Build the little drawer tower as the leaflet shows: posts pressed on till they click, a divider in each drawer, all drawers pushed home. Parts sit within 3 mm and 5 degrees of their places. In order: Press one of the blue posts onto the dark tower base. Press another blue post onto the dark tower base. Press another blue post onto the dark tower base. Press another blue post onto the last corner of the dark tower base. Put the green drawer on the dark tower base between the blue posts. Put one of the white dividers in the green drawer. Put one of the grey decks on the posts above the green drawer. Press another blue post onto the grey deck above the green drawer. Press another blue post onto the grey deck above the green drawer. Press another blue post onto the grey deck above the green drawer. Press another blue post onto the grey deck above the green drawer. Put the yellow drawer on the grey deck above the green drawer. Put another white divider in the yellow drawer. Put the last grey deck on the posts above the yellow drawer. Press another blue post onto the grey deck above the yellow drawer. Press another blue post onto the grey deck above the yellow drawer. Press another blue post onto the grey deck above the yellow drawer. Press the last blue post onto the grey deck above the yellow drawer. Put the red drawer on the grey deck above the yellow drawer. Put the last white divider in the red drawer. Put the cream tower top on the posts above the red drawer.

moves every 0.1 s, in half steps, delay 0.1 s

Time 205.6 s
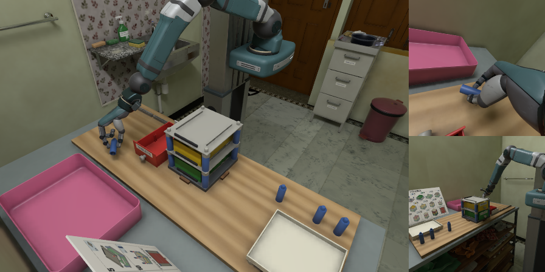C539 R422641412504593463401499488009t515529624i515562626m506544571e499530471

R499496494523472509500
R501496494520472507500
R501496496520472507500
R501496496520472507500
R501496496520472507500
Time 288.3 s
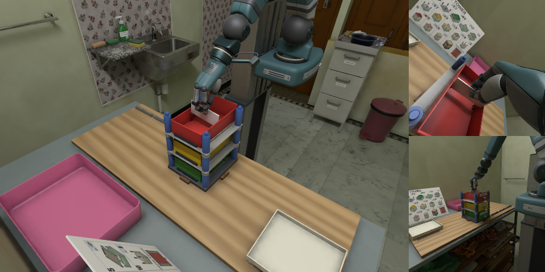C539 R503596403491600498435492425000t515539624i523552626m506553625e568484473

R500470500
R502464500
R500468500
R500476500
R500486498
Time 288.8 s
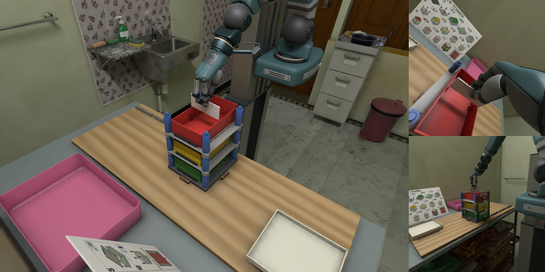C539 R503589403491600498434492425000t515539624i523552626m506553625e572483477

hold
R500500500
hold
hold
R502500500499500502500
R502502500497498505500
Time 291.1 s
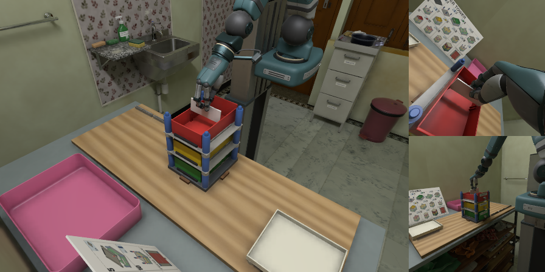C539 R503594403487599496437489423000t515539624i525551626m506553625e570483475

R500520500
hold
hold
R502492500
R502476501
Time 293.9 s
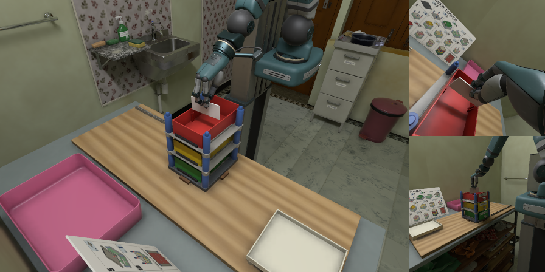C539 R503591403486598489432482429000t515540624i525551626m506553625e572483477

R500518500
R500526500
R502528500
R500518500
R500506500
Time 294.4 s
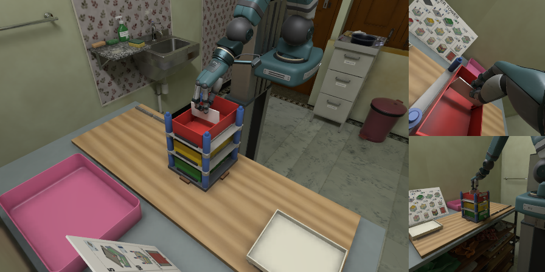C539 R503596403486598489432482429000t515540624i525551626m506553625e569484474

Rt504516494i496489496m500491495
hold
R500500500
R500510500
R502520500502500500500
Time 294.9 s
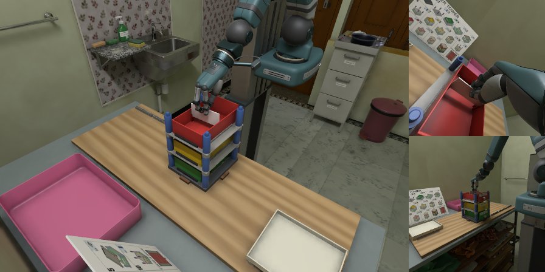C539 R503597403486598489432482429000t515539624i525551626m507553625e568484473

R501522498
R500520500
R500516500500500500500
R500510500
hold
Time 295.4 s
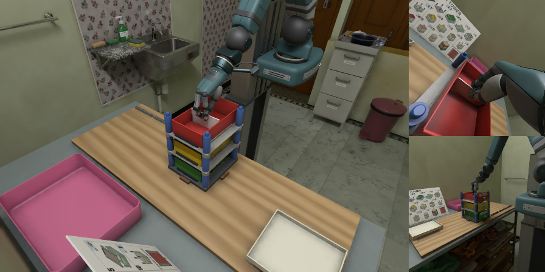C539 R503602403487599490432483429000t515539624i525551626m507553625e565486470

hold
Rt503513496i497492497m499494497
Rt501504499i499497499m500498499
Rt500499500i500501500m500501500
Rt500497500i501506502m500503500
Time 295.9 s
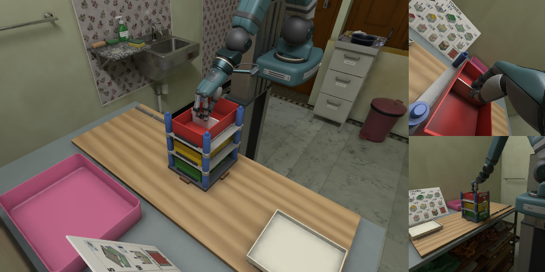C539 R503603403487599489432483429000t515538624i525551626m507553625e565486470

Rt500496500i500505501m500505500
Rt500491500i501514500m500509500
Rt500493500i499510500m500507500
Rt500498500i499508498m499504500
Ri499502499
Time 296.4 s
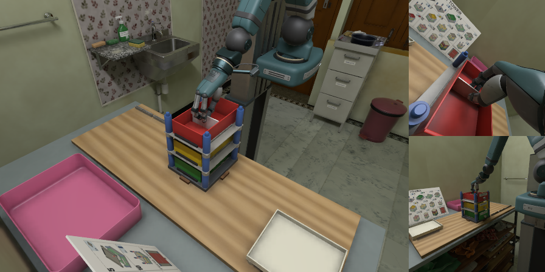C539 R503603403487599489432483429015t515530624i525560627m507561625e565486470

hold
R500498500
R500486500
R500474500
R500468500
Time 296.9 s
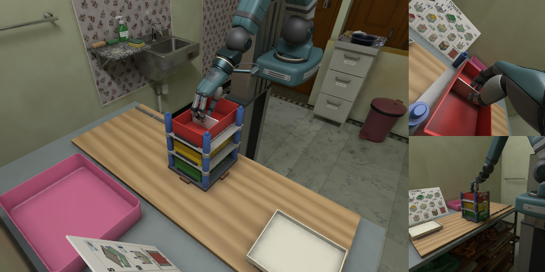C539 R503602403487599490432483429016t515531624i524562626m506562625e566486471

R500470500
R500482500
hold
hold
R500500500
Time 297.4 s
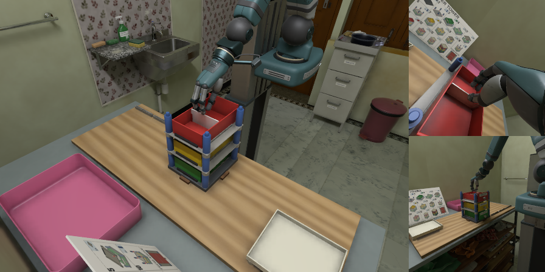C539 R503596403487599489432483429016t515531624i524562626m506562625e569484474

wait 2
R501490498500500498500
R504482493499502494500
R508486484497506488500
R512492474496510482500
R516496465494514477500
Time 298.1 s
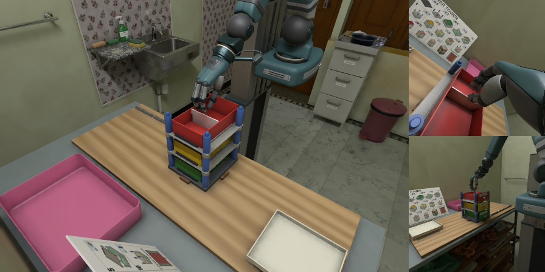C539 R504593401491599489430486431016t515531624i524562626m506562625e570484475

R521498458493518473500
R524498455495520472500
R524498455497520472500
R524498455497520472500
R526498453498522474500
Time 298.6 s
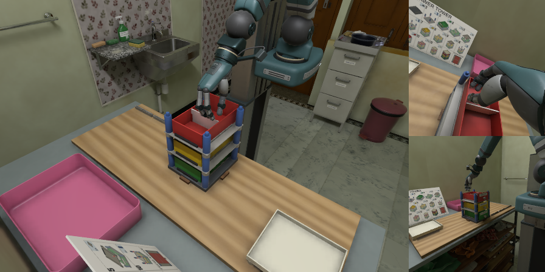C539 R510593390513598484417502444016t515531624i524562626m506562625e569485470

R526496453500522473500
R526498453500524473500
R524502453500524475500
R526508453503524477500
R526520455503524477500
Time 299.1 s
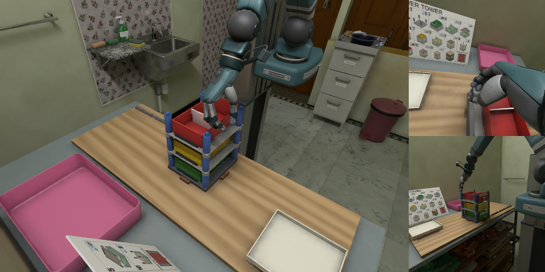C539 R517592378533592479410524463016t515531624i524562626m506562625e567488463

R526530455505524478500
R525542457506524480500
R523550459506524482500
R523552459506524482500
R525552459506524484500
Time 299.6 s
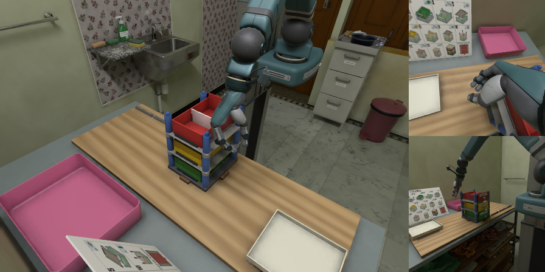C539 R524601366545585474411543485016t515531624i524562626m506562625e564496450

R525550459507524486500
R524550461507524486500
R524552461507526488500
R523552459509526487500
R525552459510526489500
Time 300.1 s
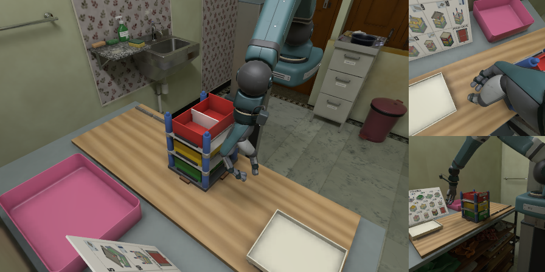C539 R531615354550580469417555509016t515531624i524562626m506562625e562507437

R525552459510526489500
R526550461510526491500
R524550461510526491500
R524550461513526493500
R524548461511524493500
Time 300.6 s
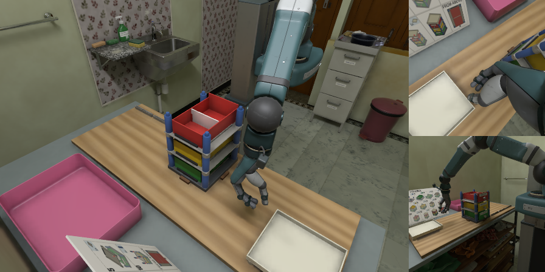C539 R538629343550579464429561535016t515531624i524562626m506562625e562523425

R519538469507518496500
R512524481506512499500
R504510493
R501502498500502500500
hold
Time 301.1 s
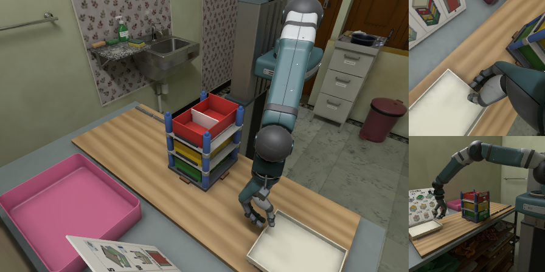C539 R542638336548580463437560549016t515531624i524562626m506562625e563536418

hold
hold
R498510500
R498522500
R498534500
R498542500
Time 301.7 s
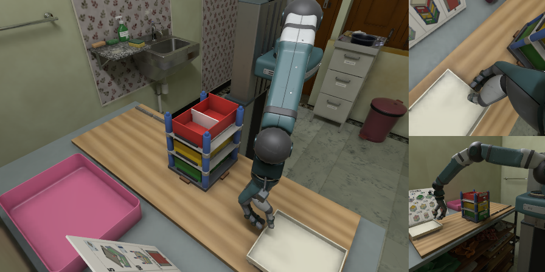C539 R542639336547580463437560549016t515531624i524562626m506562625e563538418

R498538500
R498528500
R500514500
hold
hold
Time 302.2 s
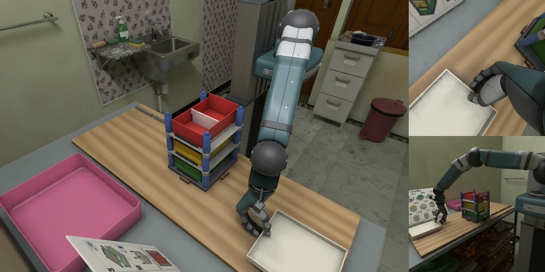C539 R541648336547580463437560549016t515531624i524562626m506562625e562544416

Rt500505500i500494500m500496500
hold
Rt500505500i500494500m500496500
Rt500505500i500494500m500495500
Rt501500500i500499499
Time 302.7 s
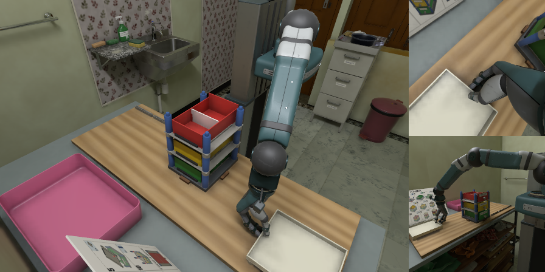C539 R541648336547580463437560549007t515536625i524557626m506558625e562543416

Rt500499500i500499499m500495500
Rt500506498i499495498m500499499
Rt501515496i499492498m500496498
Rt502521493i498489497m499494496
Rt502522491m499491495
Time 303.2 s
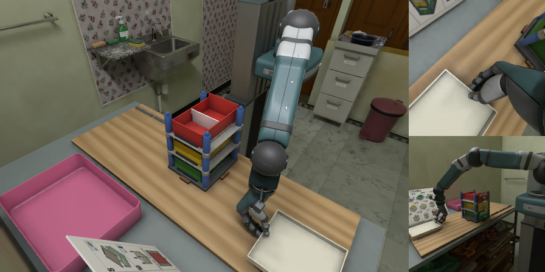C539 R541648336547580463437560549003t515536625i524554625m506556625e562543416

Ri497490496
Rt502521492m500492496
hold
hold
R500484500
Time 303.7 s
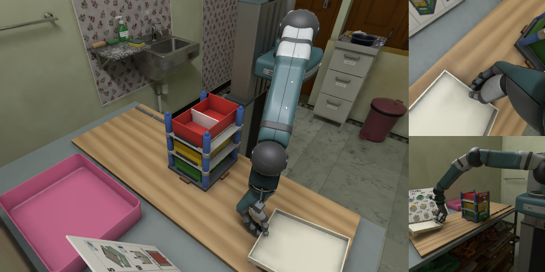C539 R541648336547580463437560549000t515538624i524553625m507554624e562544416

R498466500
R495456505498496500500
R491454513498490500500
R482452521500484500500
R474446527502478500500
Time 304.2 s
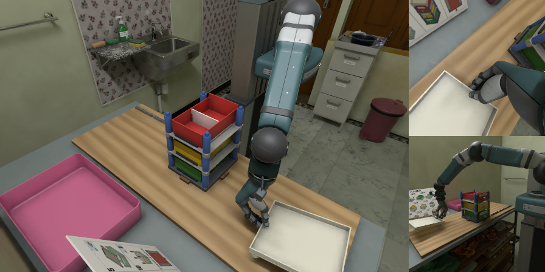C539 R540639338549580465435560546000t515538624i524553625m507555624e562537418

R471442532502474500500
R471442534500472500500
R471440534500472500500
R469440534502472500500
R469442534502472500500
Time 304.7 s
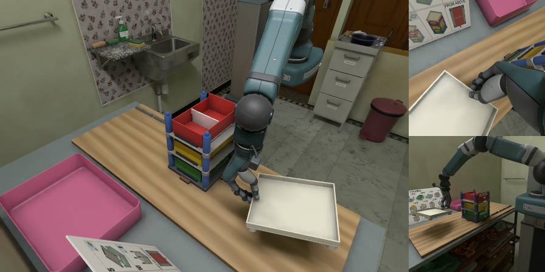C539 R532623347556580478425560529000t515538624i524553625m507555624e559525425

R471442534502472500500
R471440534502472500500
R471440534500472500500
R471442534500472498500
R471442532501472498500
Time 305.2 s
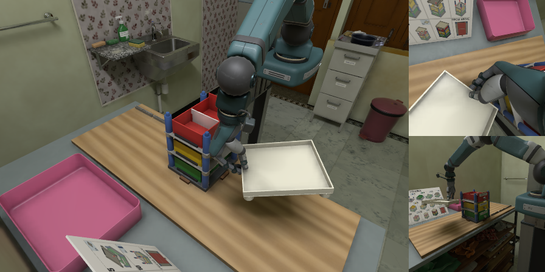C539 R524607357560580494421560508000t515538624i524553625m507555624e556515433

R471440532501472498500t503519493i497489496m499493497
R471442534501472498500
R473448533501472498500
R473452531500472498500
R469462534500470498500
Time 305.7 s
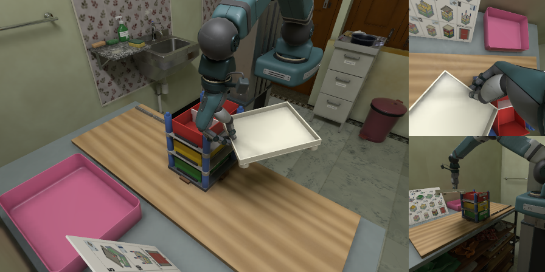C539 R516592367560579511422561487000t515539624i523553626m506555625e554509439

R468470538501468498500
R468480538501468498500
R468486538500468498500
R468492538500466498500
R467496541501466498500
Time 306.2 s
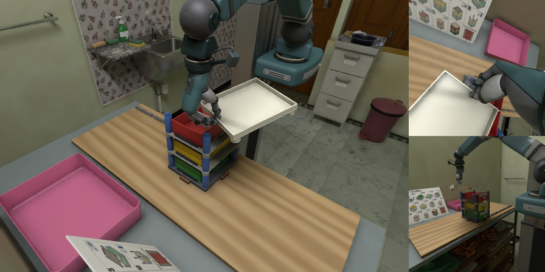C539 R508586378554579528429561465000t515538624i523553626m506555625e551507444

R466500539501466498500
R468502538501466498500
R469502540501466498500
R470502538501468498500
R478500528500476498500
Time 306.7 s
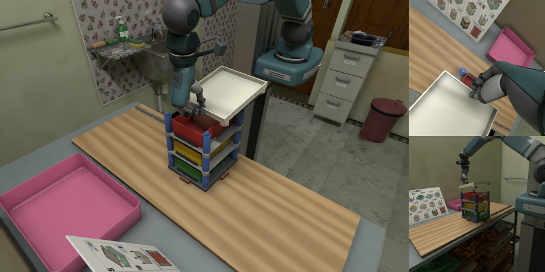C539 R498586389544578545445562444000t515538624i523553626m506555625e547506448

R486500518500484500500
R494500510502492500500
hold
hold
R500498500500500500500
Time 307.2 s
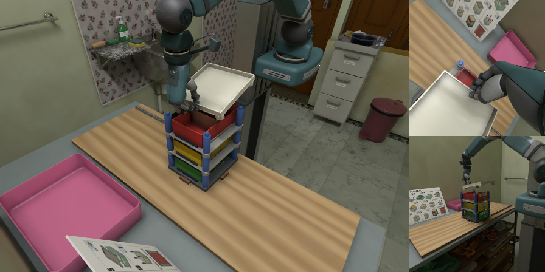C539 R495587393539578549452563439000t515538624i523553626m506555625e546506449

hold
hold
hold
R491500490499502502500
R483500479493504506500
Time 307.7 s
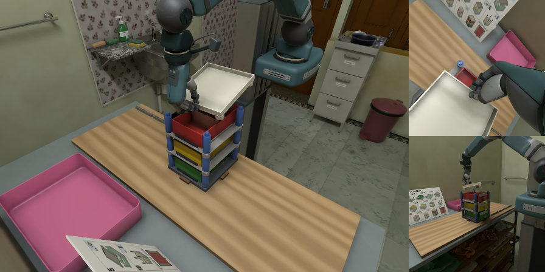C539 R495587393539578548451562439000t515538624i523553626m506555625e546506449

R477500471490506511500
R474502469488508511500t503518493i498488494
R477506471492506508500
R480512476
R488508486499500502500
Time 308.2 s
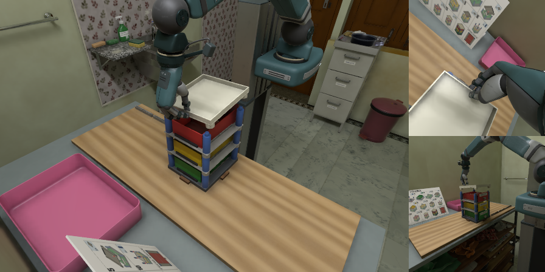C539 R488588385535585540444553437000t515538624i524552625m507555625e544509448

hold
R502498501
hold
hold
R499494502500502500500
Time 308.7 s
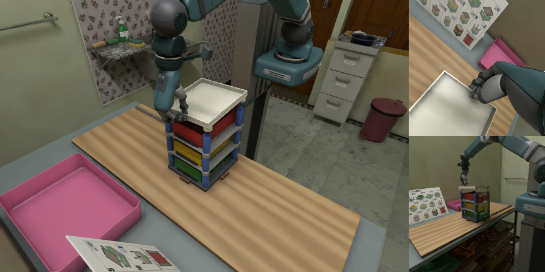C539 R487589383534586539443552436000t515538624i524552625m507555625e544511447

R497490505499504502500
hold
R500498502
hold
hold
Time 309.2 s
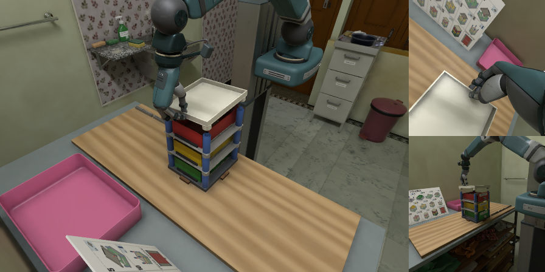C539 R487588384534586537442550436000t515538624i524552625m507555625e544509448

hold
hold
R500500500500500500500
R500504502
R500508502
R500512500
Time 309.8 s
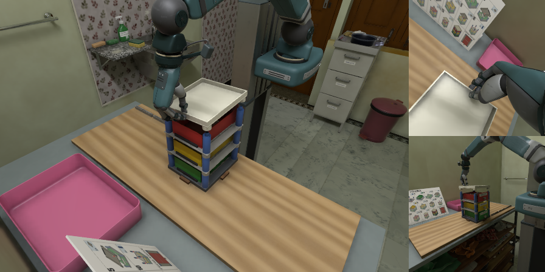C539 R487588384534587537441550436000t515538624i524552625m507555625e544509448

R500512500500502500500
R500512500
R502512500500500500500
R504512499
R502506501499500502500
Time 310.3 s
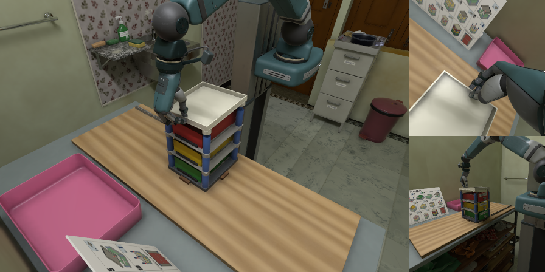C539 R487592384534587537441550436000t515538624i524552625m506555625e544510447

R502500501495500505500
R503498503495500505500
R502498501497500503500
R502500500499500502500
hold
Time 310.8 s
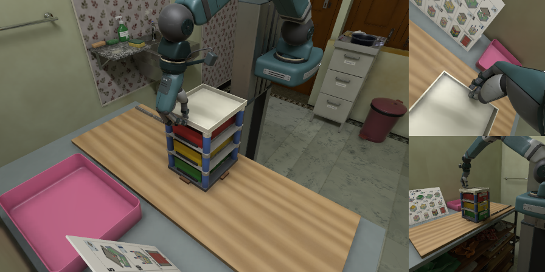C539 R488593384530589533439545435000t515538624i524552625m506554624e545507449

R500498502500500500500t503519493m499495498
hold
R500500500
hold
R502500500500500500500t502514495i497492497m500496498
Rt501505499i499497499m500499500
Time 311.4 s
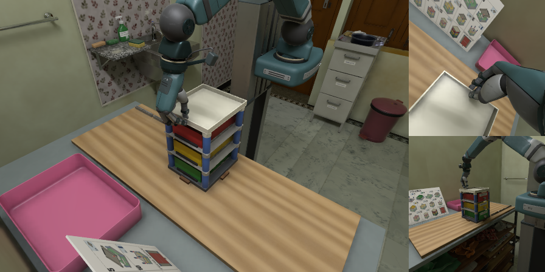C539 R488593384530590533439544434000t515538624i524552625m506555625e546506449

Rt500499500i500501500m500501500
R500500500t500497500i501503500m500503500
Rt500495500i501505500m500506500
Rt500493499i500510500m500508500
Rt500495500i499508500m500505501
Rt500498500i499505500
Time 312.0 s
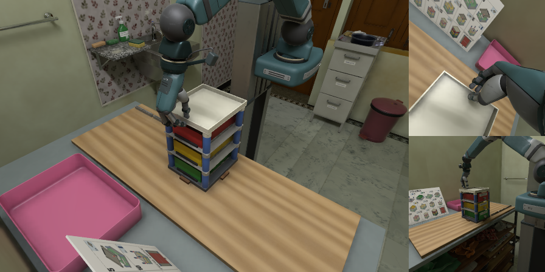C539 R488593384530590533439544434011t515533625i525558625m506560625e546506449

R500498500
R500484500
R500466502
R503450505
R509444510499500502500t500495500i500505500m500506500
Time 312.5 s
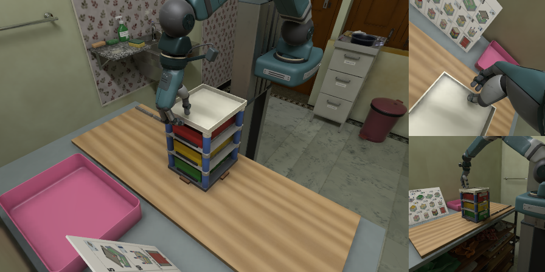C539 R488589384530590533439544434017t515531625i524563625m506563626e547505450

R519452520495500505500t500483500i500517500m500518500
R531468534492502508500
R542480547490502511500
R551488558488502511500i500504500
R554492563486502512500
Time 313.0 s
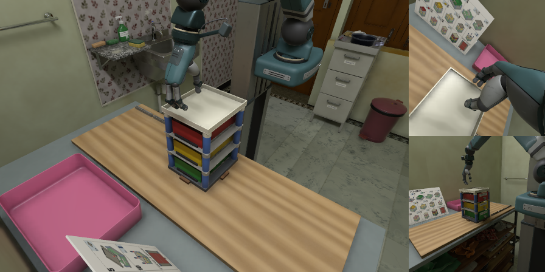C539 R494579391525593527436536432049t515515625i524579625m506580626e556494460

R554494563487502513500
R554494563487502513500
R554492563486502512500
R556492563486504512500
R556494563486502512500
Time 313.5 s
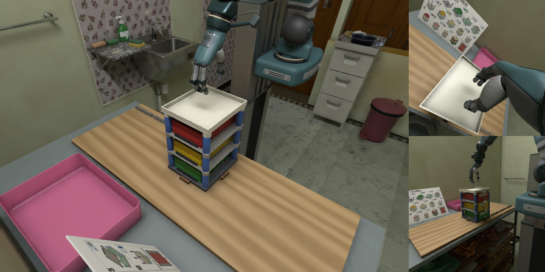C539 R508577408513598514431519430051t515514625i524580625m506581626e575481480

R554494563487502513500
R551494560488502511500
R540496548492502508500
R526498531495502505500
R512500514499500502500
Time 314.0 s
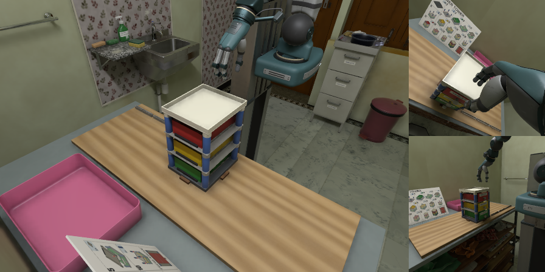C539 R522575423501600501428502430051t515514625i524580625m506581626e594479499

R503500503500500500500
hold
hold
hold
hold
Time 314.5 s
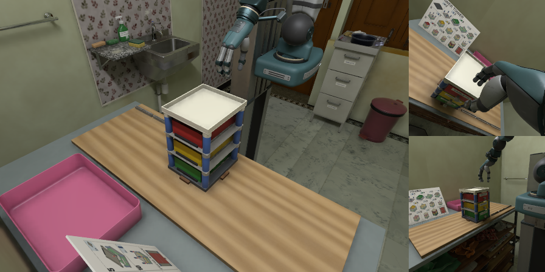C539 R523575425500600500428500431051t515514625i524580625m506581626e597480501

hold
hold
hold
hold
hold
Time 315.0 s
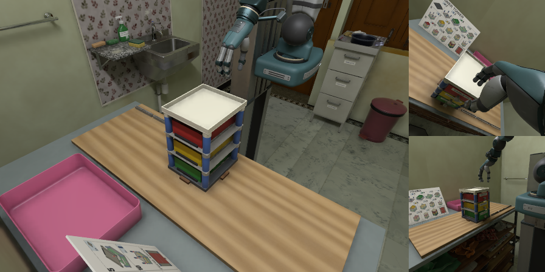C539 R523575425500600500428500431051t515514625i524580625m506581626e597480501

done
